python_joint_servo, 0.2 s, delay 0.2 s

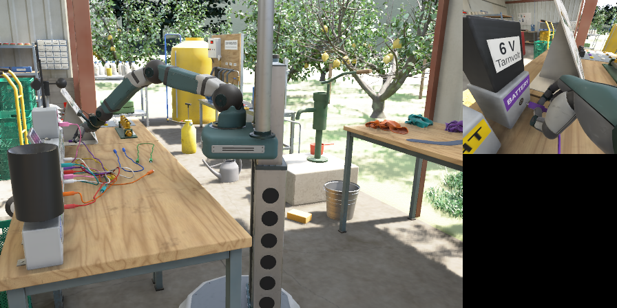R joints 28 68 61 -1 53, 790 -344 33, 58 24 -78, 38 -92 0, 1, tips 18 36 107, 18 57 109, 6 46 62. Torso joints 657. Base. Camera 65 1558 482, -1 -97 -25, -100 1 1
arm.servo_j([0.485, 1.194, 1.056, -0.009, 0.925])
arm.gripper.move(0.001)
arm.move_thumb(0.018, 0.036, 0.107)
arm.move_index(0.018, 0.057, 0.109)
arm.move_middle(0.006, 0.046, 0.062)
torso.move(0.657)
base.move(0.000, 0.000, 0.000)

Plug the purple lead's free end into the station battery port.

arm.servo_j([0.480, 1.204, 1.080, -0.117, 0.888])
arm.gripper.move(0.000)
arm.move_thumb(0.020, 0.052, 0.097)
arm.move_index(0.022, 0.040, 0.098)
